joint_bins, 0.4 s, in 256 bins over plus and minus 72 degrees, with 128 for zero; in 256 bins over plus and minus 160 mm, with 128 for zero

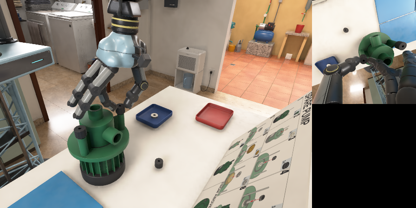R joints 1 26 1 108 -8 51 133, 661 -27 210, -8 -10 -99, -60 -79 13, 19, tips 0 -23 175, 30 111 167, 0 19 177, -30 111 168. Torso joints 565. Base. Camera 896 -411 467, -29 81 -51, 94 35 3

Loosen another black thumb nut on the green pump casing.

139 125 143 134 116 119 67 7 128 129 128 128 120 132 128 128 128 128 121 132 128 128 128 128
